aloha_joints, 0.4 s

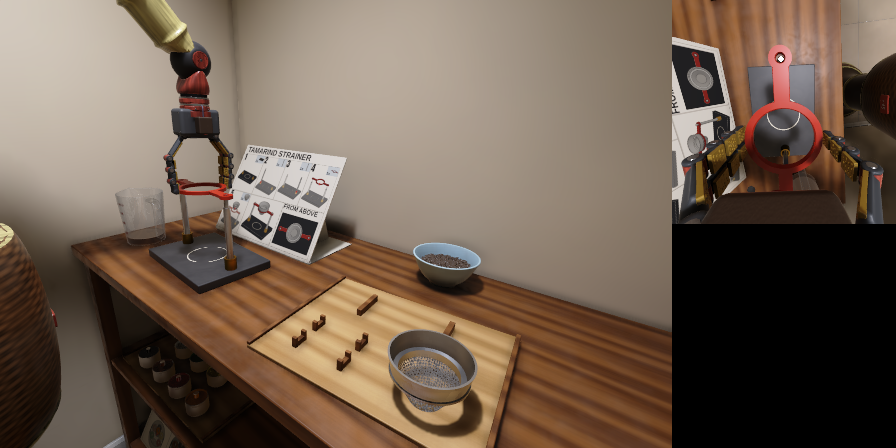R joints 2 6 30 101 0 44 94, 529 -21 199, -2 0 -100, -99 10 2, 113. Torso joints 293. Base. Camera 80 -757 384, 76 56 -32, 60 -80 3
[0.041, 0.099, 0.529, 1.765, -0.007, 0.761, 1.640, 0.85, 0.293, 0.000, 0.000, 0.000]

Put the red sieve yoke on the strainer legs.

[0.041, 0.120, 0.547, 1.763, -0.009, 0.722, 1.643, 0.78, 0.293, 0.000, 0.000, 0.000]
